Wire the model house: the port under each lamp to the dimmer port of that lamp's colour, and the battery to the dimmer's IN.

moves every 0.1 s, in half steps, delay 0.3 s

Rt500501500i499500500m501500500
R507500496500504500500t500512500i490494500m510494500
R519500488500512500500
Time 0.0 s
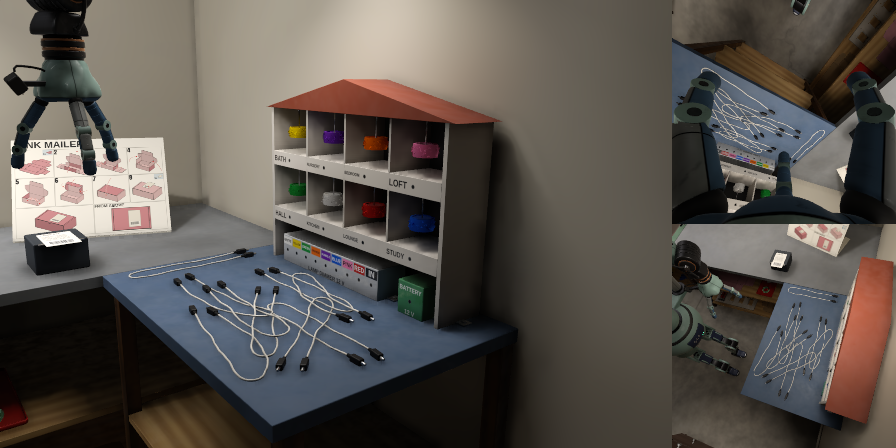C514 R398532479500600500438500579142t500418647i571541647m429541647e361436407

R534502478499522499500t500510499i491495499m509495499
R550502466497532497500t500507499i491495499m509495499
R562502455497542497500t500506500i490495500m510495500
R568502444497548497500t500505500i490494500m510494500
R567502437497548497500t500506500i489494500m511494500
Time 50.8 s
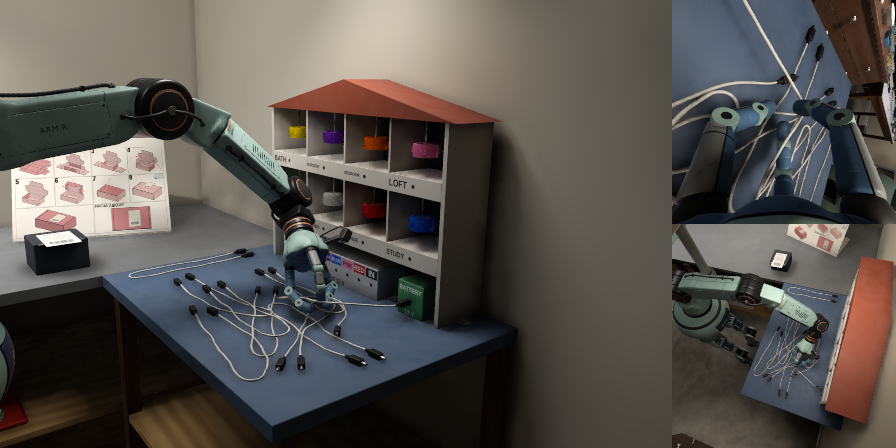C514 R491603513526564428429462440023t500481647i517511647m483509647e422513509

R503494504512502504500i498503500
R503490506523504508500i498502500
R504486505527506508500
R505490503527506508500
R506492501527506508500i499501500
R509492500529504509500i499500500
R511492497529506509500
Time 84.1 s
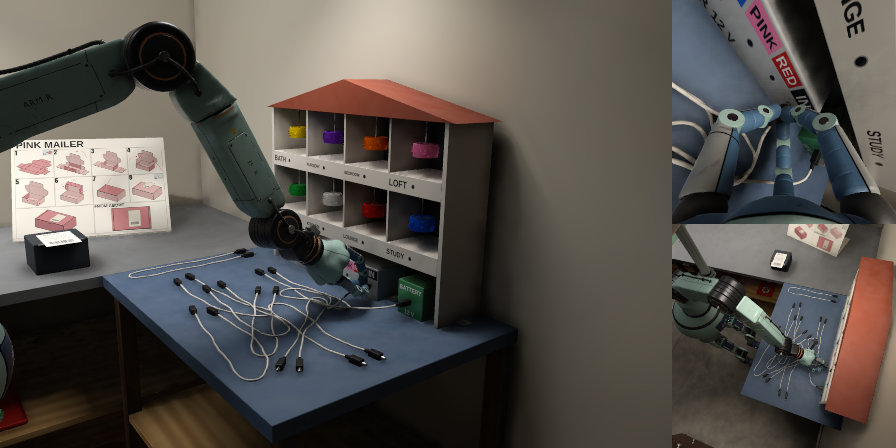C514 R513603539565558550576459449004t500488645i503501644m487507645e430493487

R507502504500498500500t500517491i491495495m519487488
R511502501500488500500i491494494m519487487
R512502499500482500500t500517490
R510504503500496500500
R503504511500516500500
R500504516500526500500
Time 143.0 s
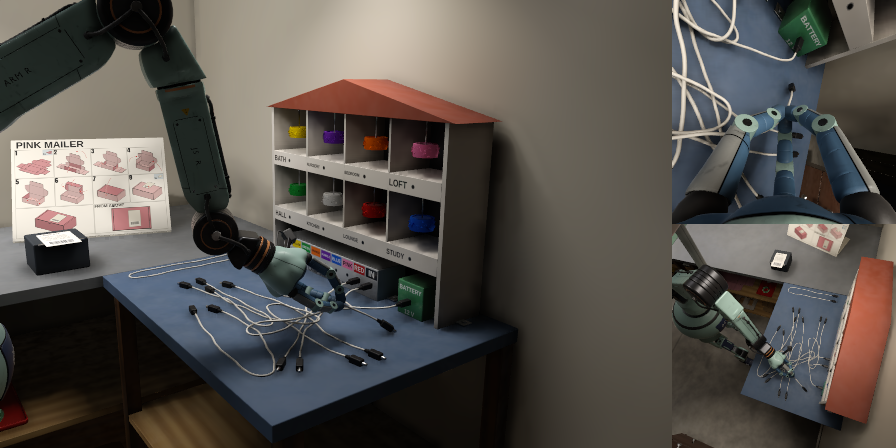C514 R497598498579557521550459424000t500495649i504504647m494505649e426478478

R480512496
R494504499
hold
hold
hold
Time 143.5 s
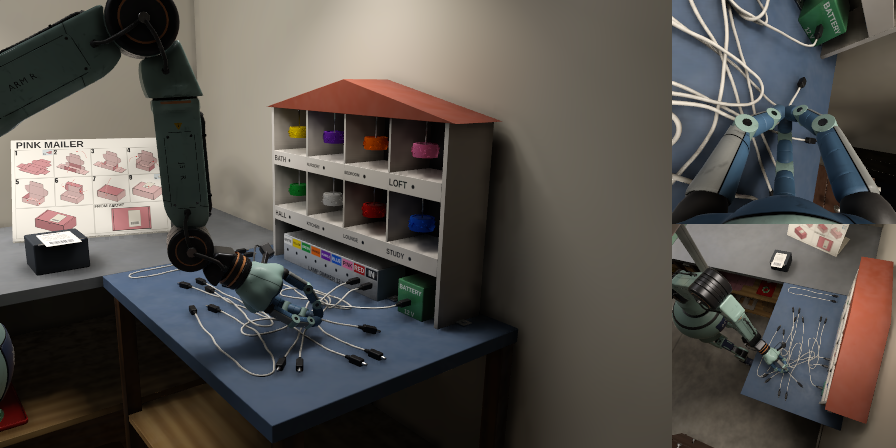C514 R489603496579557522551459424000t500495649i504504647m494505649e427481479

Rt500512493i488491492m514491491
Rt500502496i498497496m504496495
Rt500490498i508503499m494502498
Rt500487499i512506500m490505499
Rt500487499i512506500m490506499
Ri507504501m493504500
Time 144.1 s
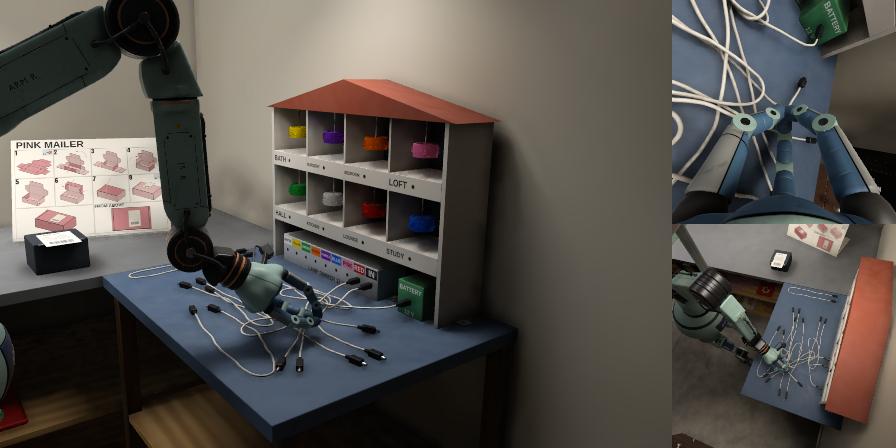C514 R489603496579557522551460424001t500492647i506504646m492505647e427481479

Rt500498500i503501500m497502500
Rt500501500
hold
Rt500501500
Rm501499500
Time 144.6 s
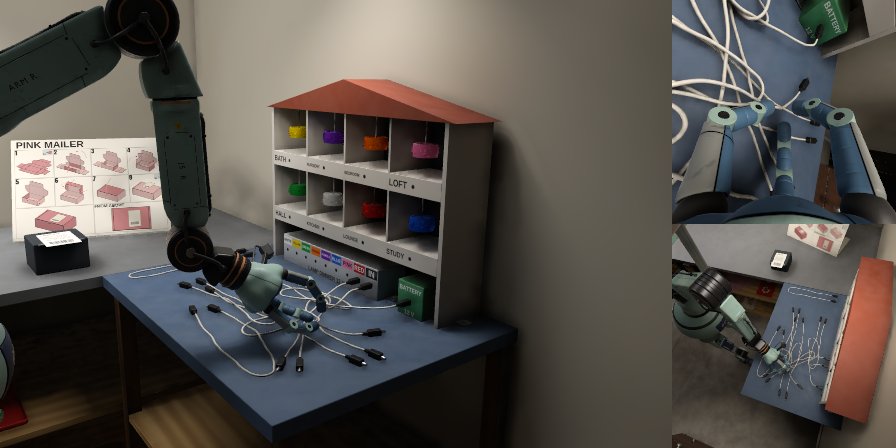C514 R489603496579557522551460424023t500481646i517509646m483510646e427481479

hold
R506494501499502502500
R518484501497506505500
R531480501498510508500
R544486499497512510500
R549492497497512510500
R548496496499508506500
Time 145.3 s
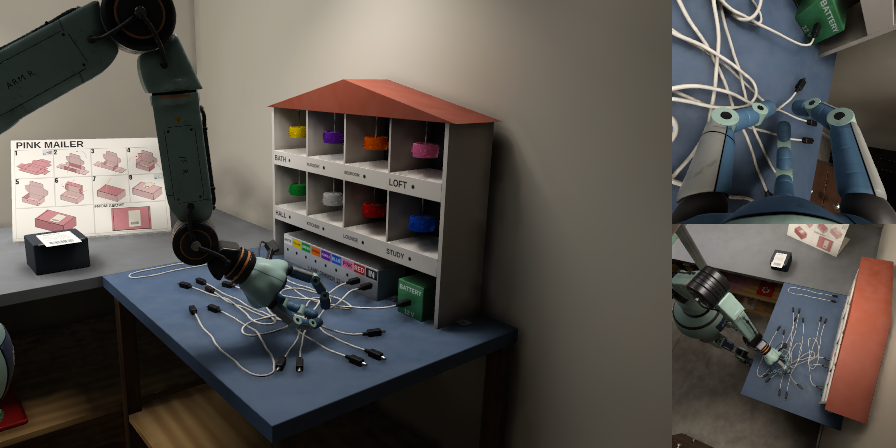C514 R494600496577561517548461422022t500481646i517509646m484509646e425478479

R533498497500504504500
R514500499499502502500
hold
hold
hold
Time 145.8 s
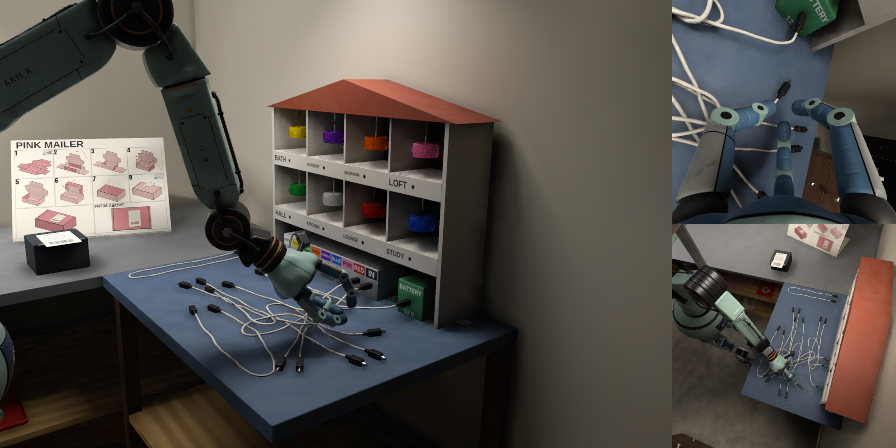C514 R503600495575565512546462420022t500481646i517509646m484509646e426478478

hold
R520504504500492500500
R542510507500484500500
R552518505500482500500
R552524505500482500500
R534528505
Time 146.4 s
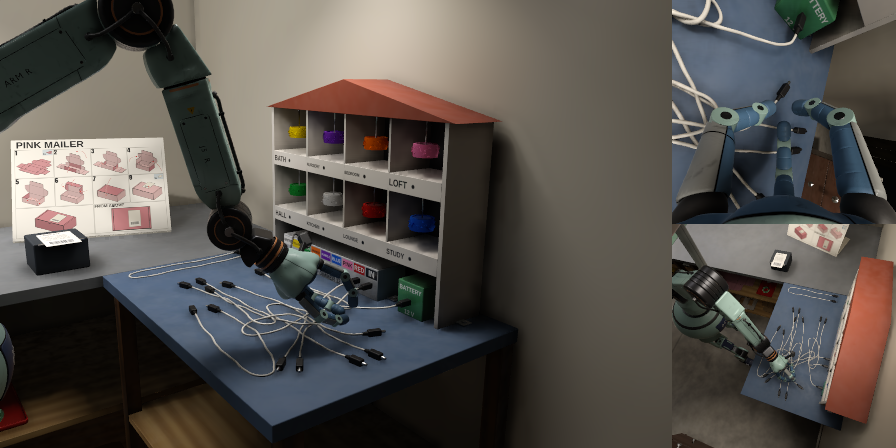C514 R505600496575565515549462422022t500481646i517509646m484509646e428480476

R514530503
R505526503
R502522501
R500514500
hold
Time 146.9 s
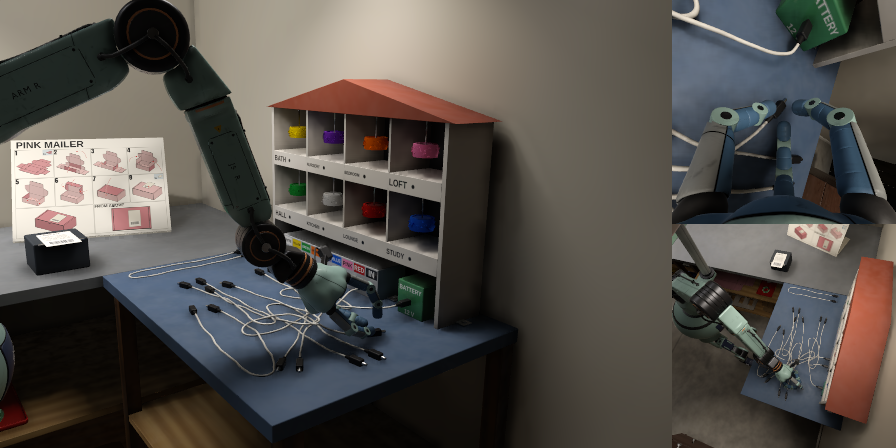C514 R515608498573565522556462427022t500481646i517509646m484509646e433488474

Rm499500500
Rt500497501
Rt500496502
Rm498499500
Rm498499501
Rt500495503
Rt500501502i496498500m502497501
Rt500503501m503497500
R502510496t500504500i496498500m504497500
Ri496498500
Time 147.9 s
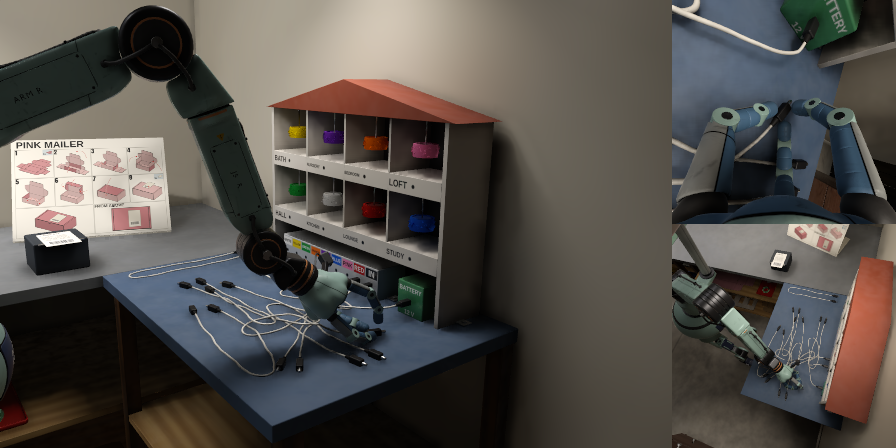C514 R515609498573564523556462427020t500483646i517509646m484510646e434489475

R501506498500500500500t500498501i496498500m499499500
Rt500499500i499500499m501498499
Rt500509496i488493493m513490492
R501506498t500518490i478487484m524484483
Rt500524485i473484477m531480474
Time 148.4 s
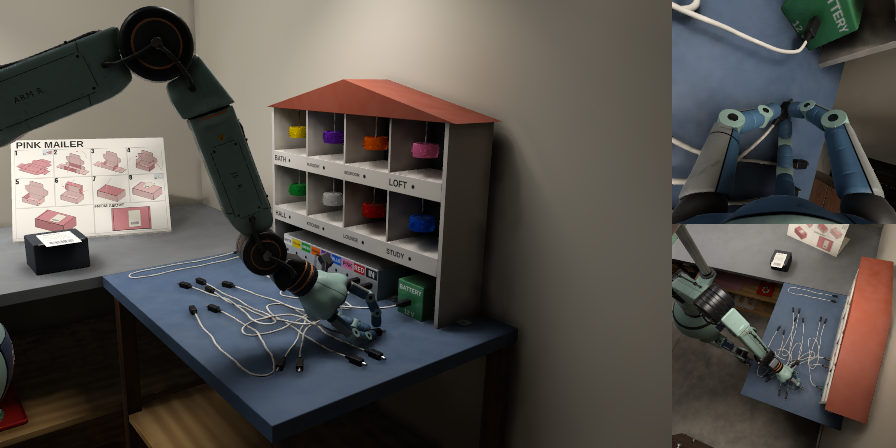C514 R515609498573564523556462427011t500487646i511506647m488509647e434490475

Ri478487481m529480475
Ri480489483
Ri483491487m527479476
Rt500523485i484491488
hold
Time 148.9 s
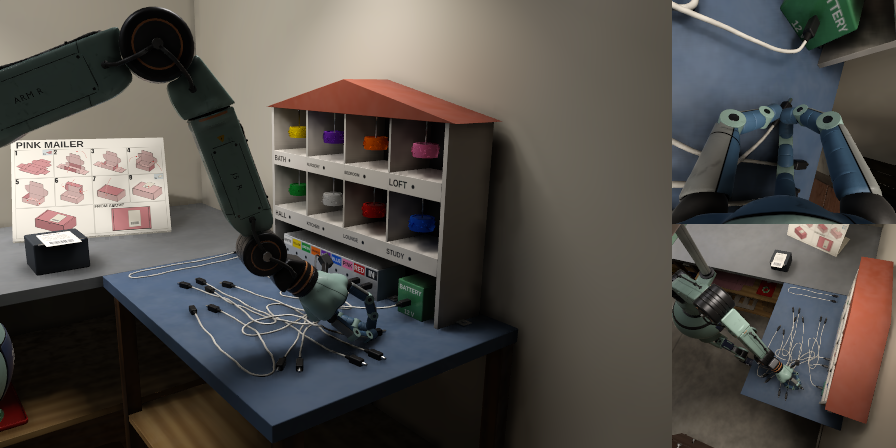C514 R515609498573564523556462427001t500489645i502501640m491509646e434490474

hold
Ri484491489m526478476
hold
Rt500523484i485491489m526477475
hold
hold
Rt500513493i492496495m515488489
Rt500500501i499500500m501500500
Rt500498500i502501500m498501500
Rt500497500m498501500
Ri502501500
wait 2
R500502500t500497501m499499499
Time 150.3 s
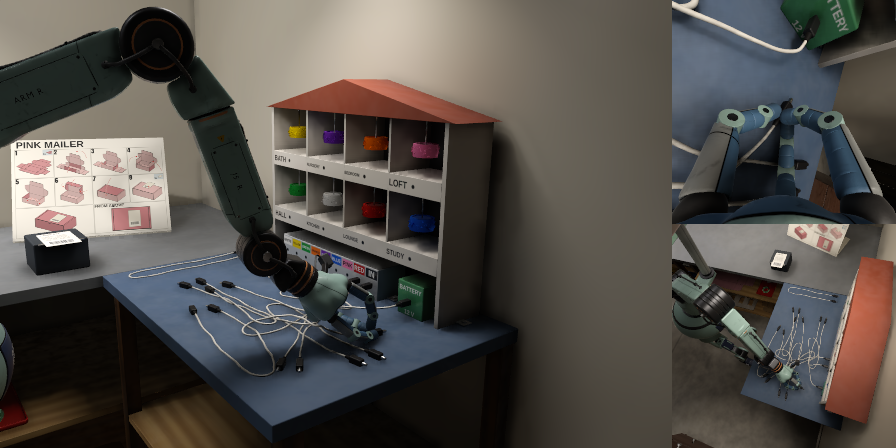C514 R515610498573564523556462427005t500488645i503502640m489511646e434490475

Rm499498499
R503502499t500496501
hold
Rt500496502
Rt500496502
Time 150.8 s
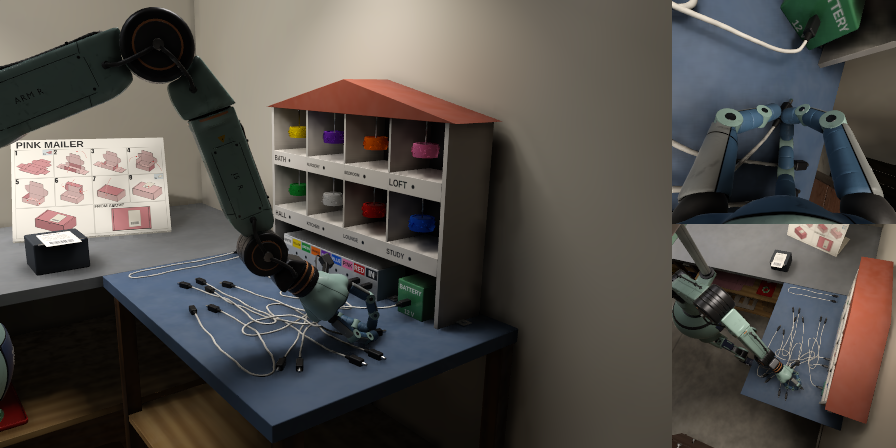C514 R515610498573564523556462427007t500487644i504503640m488511646e434490474

hold
Rm501499500
Rt500513497i497498502m511491493
Rt500514496m511489493
Ri498499502m509487492
Ri497497501m508485492
Ri495496500
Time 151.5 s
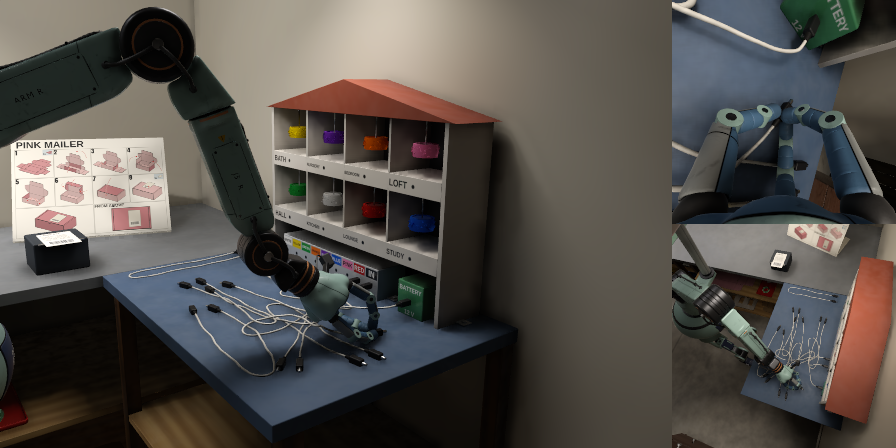C514 R515609498573564523557462427004t500489646i504503642m489510645e434490474

Ri494495499
R500504500t500511494i495495500m509486492
hold
Ri496496498m510487492
R501506498499500502500
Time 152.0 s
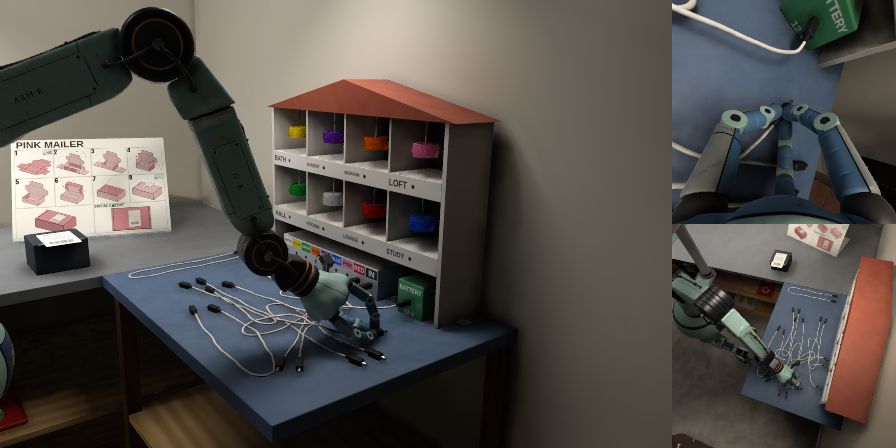C514 R515609498573564523556462427005t500489646i505503646m488508645e434490474

hold
hold
R498490499
R498476499
R498458504500498500500i500501498
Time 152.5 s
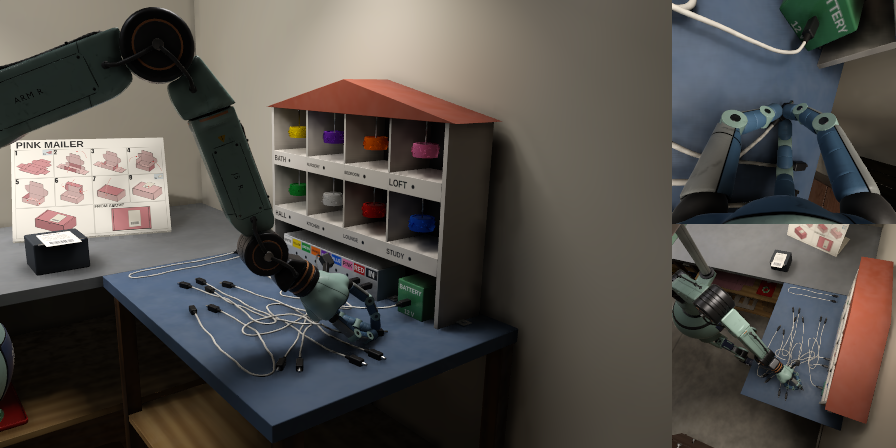C514 R515609498573564523557462427005t500489646i506503647m488508645e434490474

R493450512501494498500i504504500
R487446532502488496500i505505500
R482448554502484496500i504504499
R476454569502480496500i499500499
R475458575503480495500i497497499
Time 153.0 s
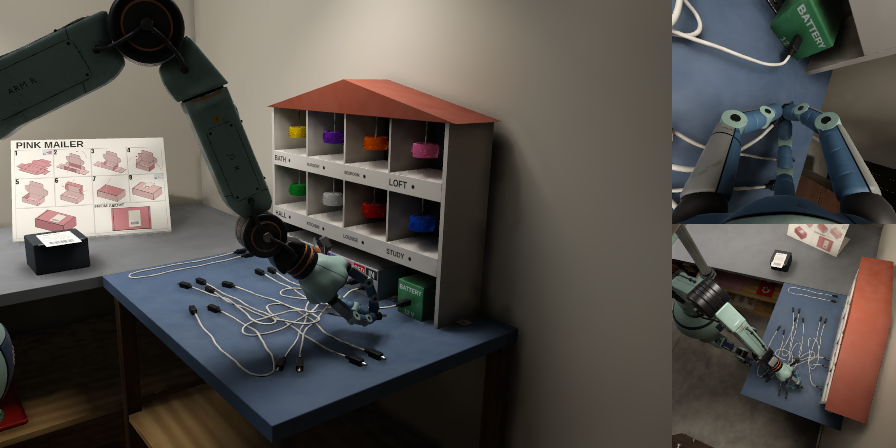C514 R514599501573563527559461429007t500489646i508505646m488508645e429481474

R474462577503478495500
R474464577503478495500
R473464579503480495500
R475464580503482495500
R484468576502488496500
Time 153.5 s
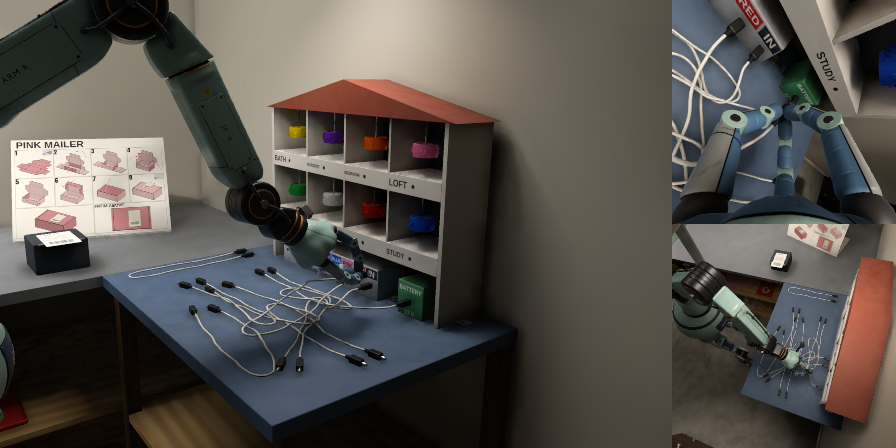C514 R507587521569559542570460441006t500489646i506504645m488509645e423474479

R492476569501492498500
R505488553
R516500534502498501500
R514504517
hold
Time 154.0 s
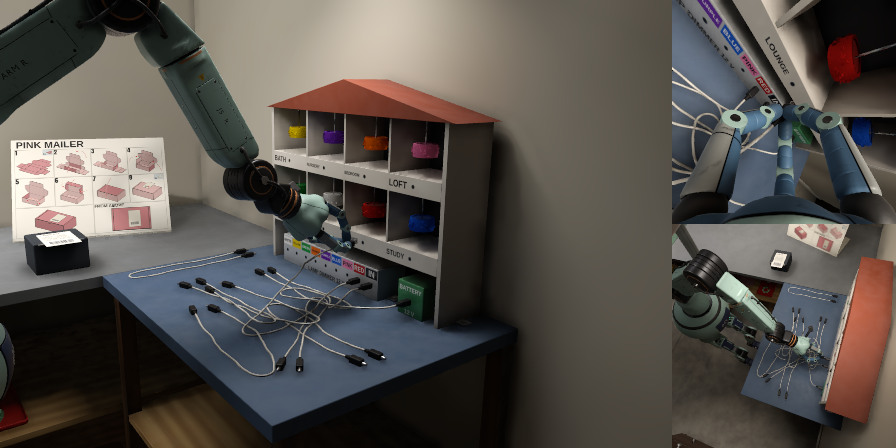C514 R504580542566557549575458448005t500489646i506504645m488508645e418473485

R500500500
hold
hold
R501504503497490501500
R503506504496480503500
R504504502
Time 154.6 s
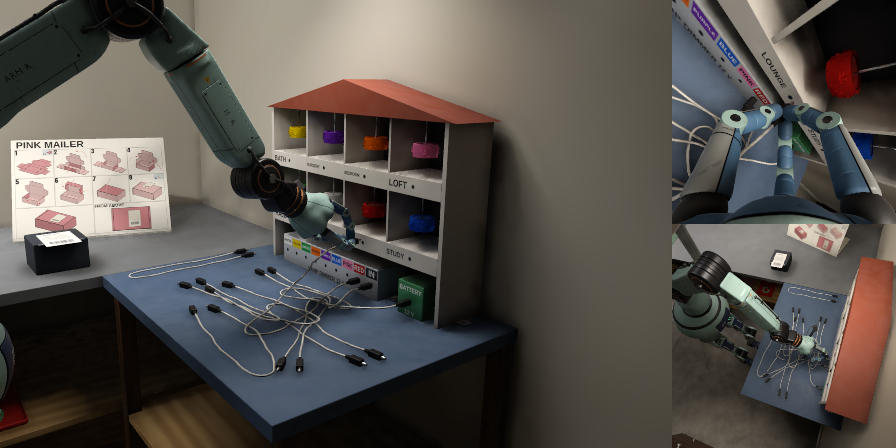C514 R505580543566557550575459448005t500489646i506504645m488508645e419474486

R504502502
R504502505500498500500
R507502504
R507502504
R505500503
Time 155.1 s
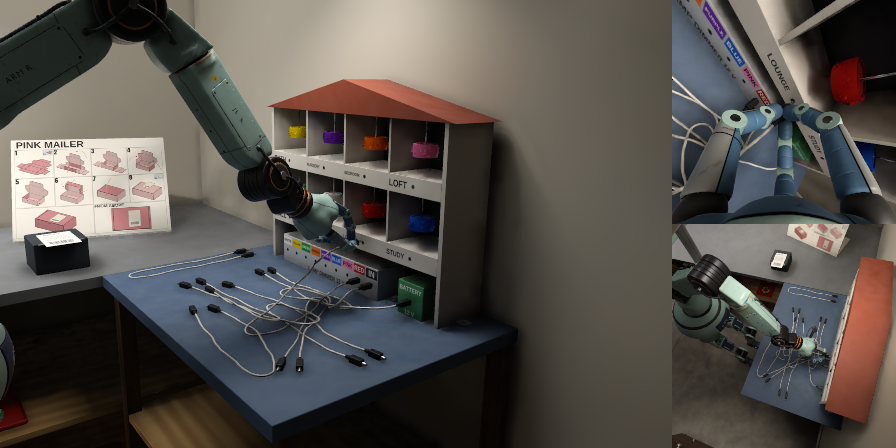C514 R506581544560558555580459456005t500489646i506504645m488508645e421476485

R506500501500496500500
R509500500500492500500
R507500504500498500500
R505500507500508500500
R501500512501514498500
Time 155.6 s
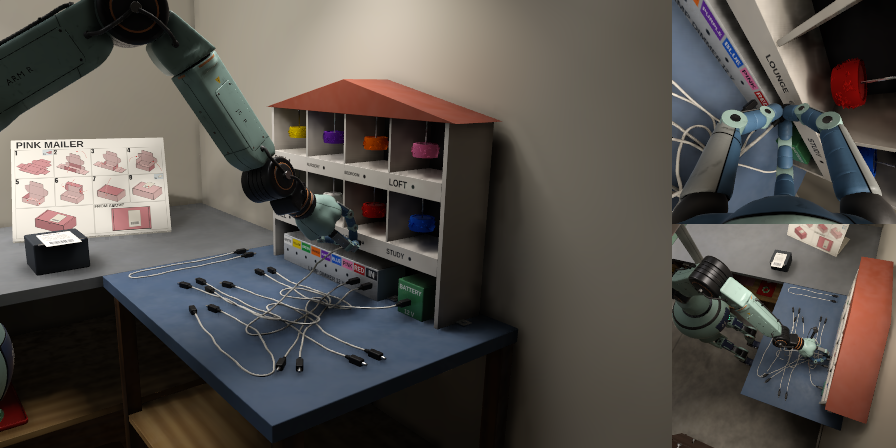C514 R507582544559558556581459458005t500489646i506504645m488508645e422477484

R501502512501516498500
R505502507500504500500
R511500501500488500500
R515500497501482498500
R514500499501482498500
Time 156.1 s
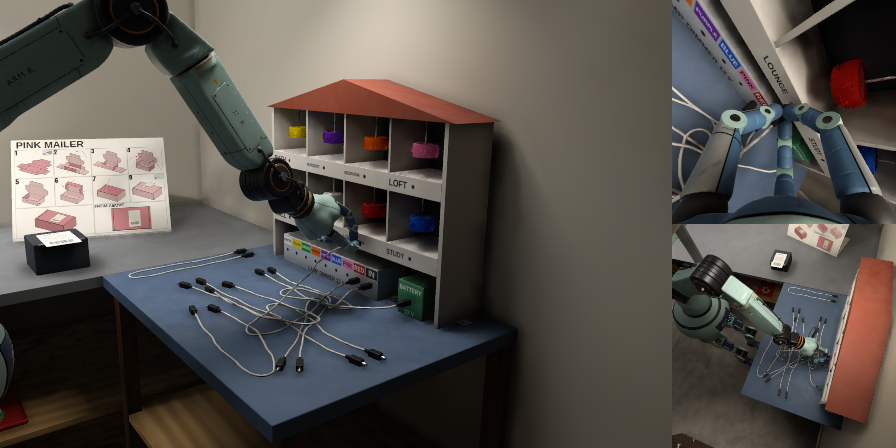C514 R507582546562559552578459452006t500489646i506504645m488508645e421477486

R507502504500496500500
R501502510502510501500
R501500510502510501500
hold
R504502505
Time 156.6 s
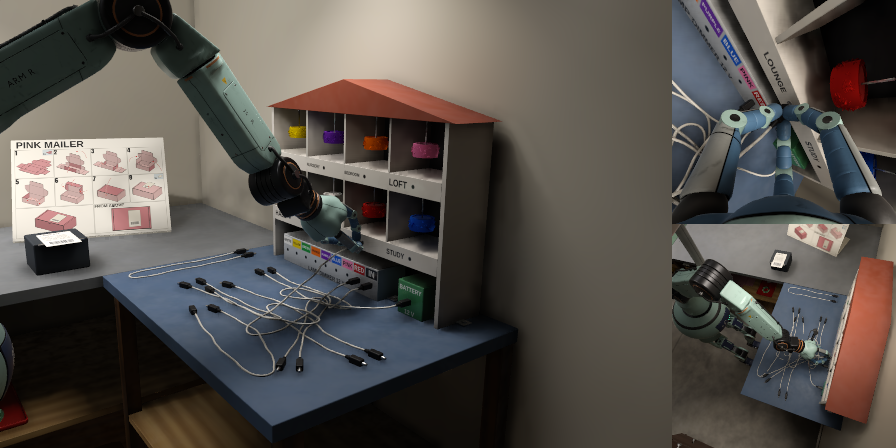C514 R508582545558558557581459459006t500489646i506503645m487507645e422478485

hold
hold
hold
hold
hold
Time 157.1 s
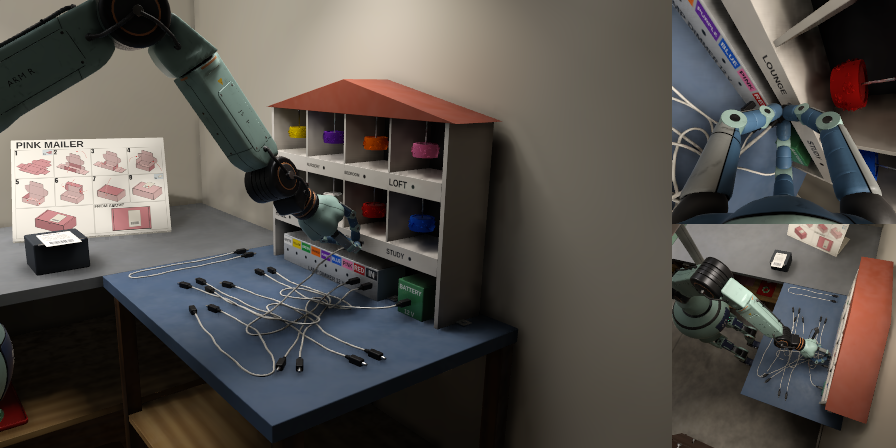C514 R508582545560559555580460456006t500489646i506503645m487507645e422478485

Rt500518490i504502502m519490489
Rt500520489m520489487
hold
R506500506t500517490m518485487
Rt500515491m517483487
hold
Rm516482487
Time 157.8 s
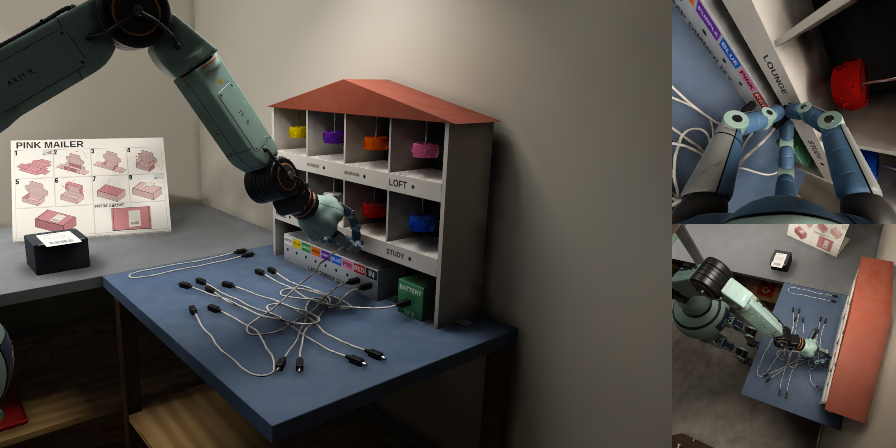C514 R508582545560559555580460456007t500493645i509505647m489511645e422478485

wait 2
R502500508
hold
R505500507501490498500
R509500505501484498500
R508500507500496500500
R504500514500512500500
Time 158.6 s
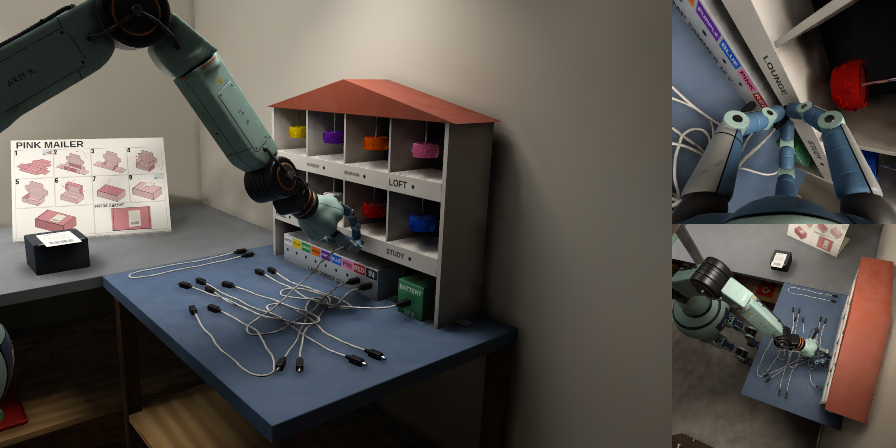C514 R508582545557558557582460459007t500492645i510505647m489511644e422478485

R502500517501520498500
R503502515501520498500
R508502511501504498500
R511502506501486498500
R514500503500478500500
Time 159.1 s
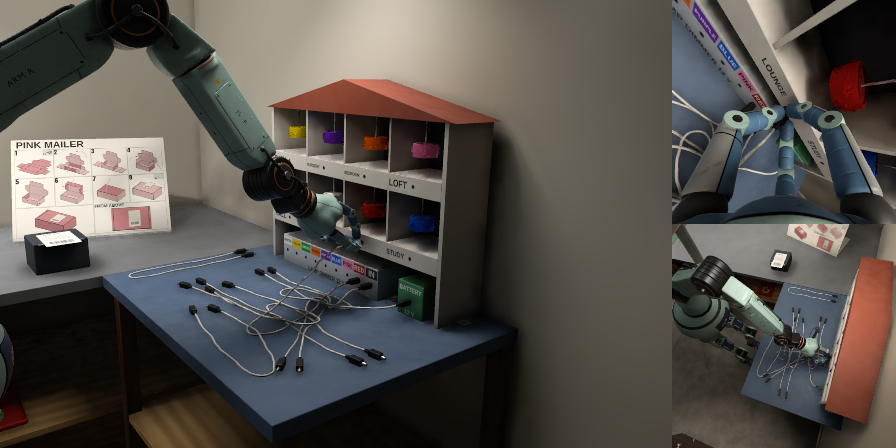C514 R508582546563559551577459451007t500492645i510505647m489511644e421477487

R514502503500480500500
R511502508501494498500
R507502513503510499500
R506500515503512499500
hold
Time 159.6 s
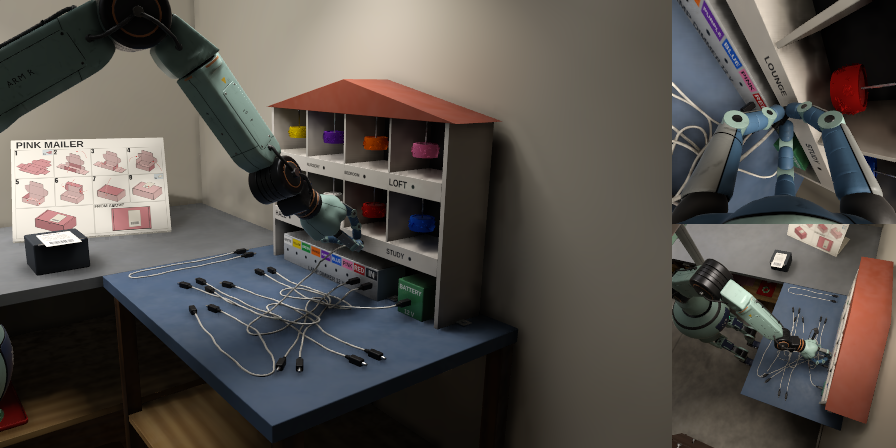C514 R508582546557559558582459460007t500492645i510505647m488510644e423478484

hold
hold
hold
R511502508500490500500
R513502509500482500500
R512502511501496498500
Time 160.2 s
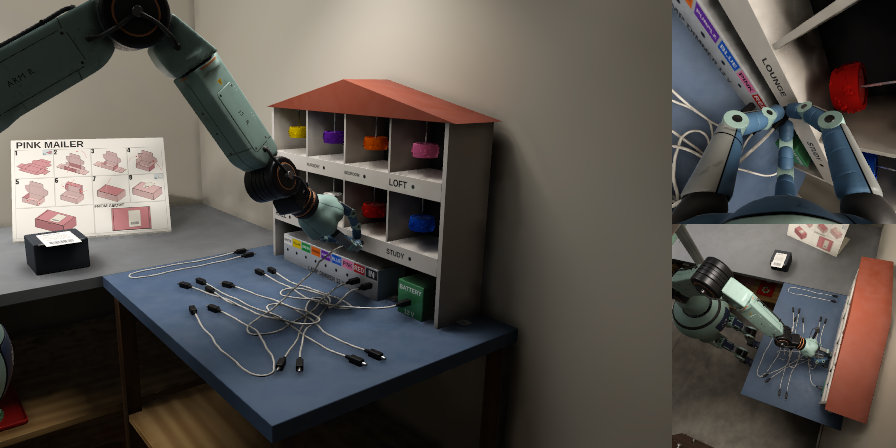C514 R508582546560558555580460455007t500492645i510505647m488510644e422478486

R509502516501512498500
R507502520501520498500
R506500515501520498500
R508500511501504498500
R511500508501486498500
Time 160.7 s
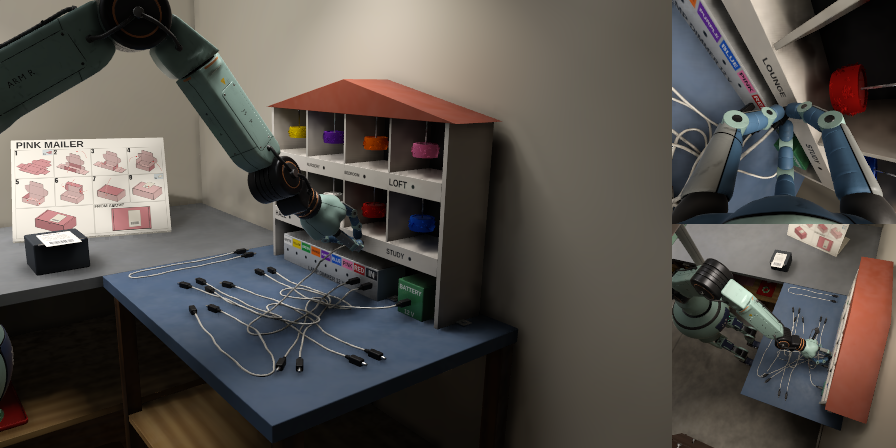C514 R509582547560559554580459456007t500492645i510505647m488510644e422478486

R513500505501478498500
R513500505502480501500
R510500510502496501500
R509500512501510498500
R509502514501510498500
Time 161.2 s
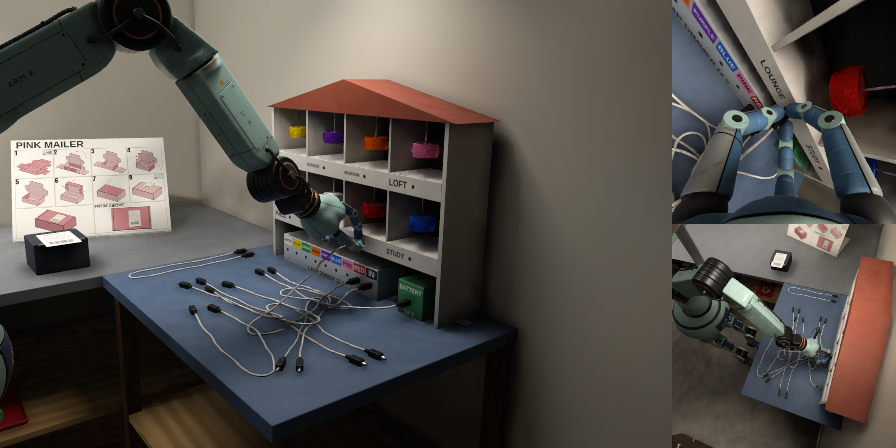C514 R509582547557559558582460460007t500491645i510505647m488509644e423479485

hold
hold
hold
hold
R506500506t500508496m509491495
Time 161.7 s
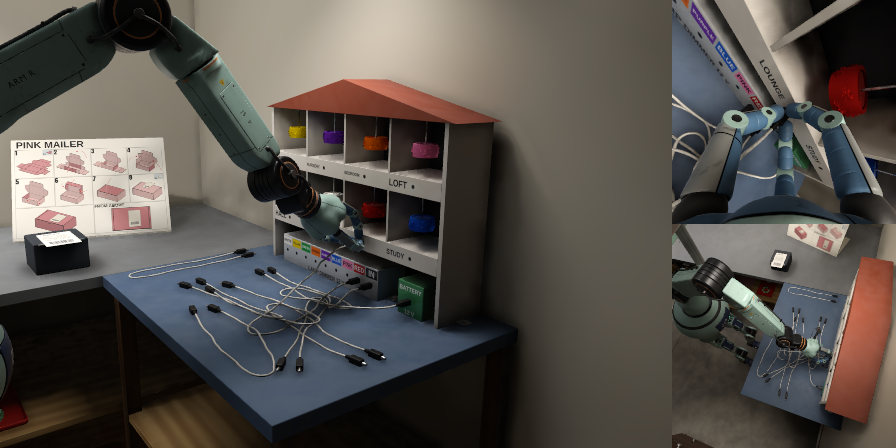C514 R509582547560559555580460456007t500491645i510505647m488509644e422479486

R504502502t500499500m501500500
R499502502505502496500t500498500i502501500m498501500
R496504498507506490500t500497500i504502500m497502500
R489502492511508488500
R480500482513508484500
R479496480513508484500t500497500i503502500m499500500
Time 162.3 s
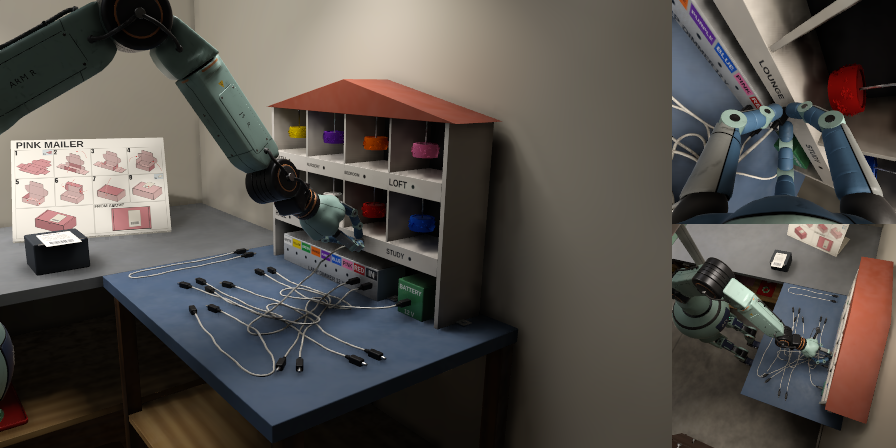C514 R509582547563555555578458453012t500489645i511506647m486511644e422479486

R483498482512508486500t500496500i503502500m500498501
R490498490507504490500t500496501m501497502
R497500496502502496500t500497501i501501500
Rm500499501
hold
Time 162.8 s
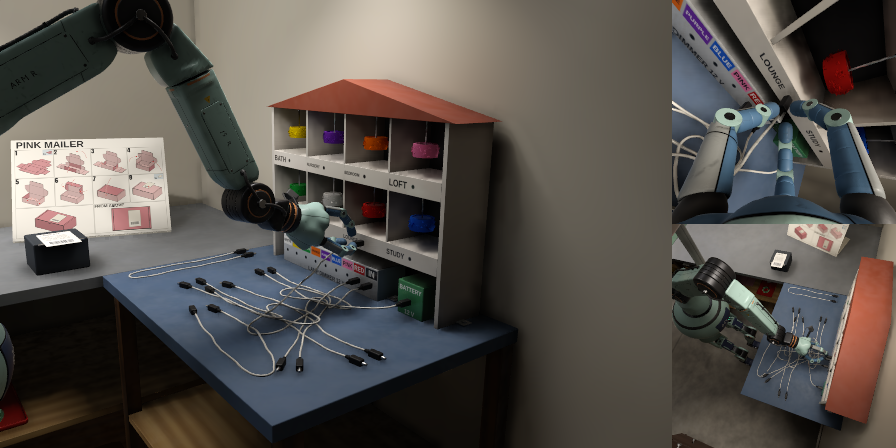C514 R505581542572541556569454444019t500484646i515509647m484510645e422479487

hold
R490494493t500498500i501500500m499500500
R482488483
R479484475500502500500t500499500
R481488464499508502500
R488500446502526505500
